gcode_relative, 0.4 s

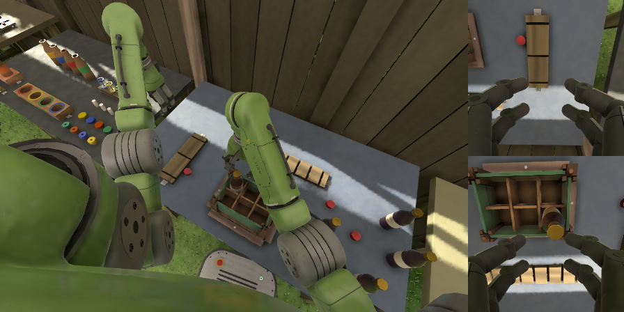R 400 94 233, 1 0 -100, 20 98 0, 46, tips 18 -31 147, 18 31 147, -18 31 146, -18 -30 147. L 493 425 312, 0 -1 -100, 22 98 -1, 42, tips 19 29 147, 18 -29 147, -18 -29 147, -18 29 146. Base. Camera 98 25 804, 49 16 -85, 32 -95 0

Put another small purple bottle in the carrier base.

T1 G91 G1 X23.3 Y-85.9 Z-0.2 A0.0 B0.0 C0.0 S45.9
T2 G91 G1 X0.1 Y-0.4 Z0.1 A0.0 B0.0 C0.0 S42.2
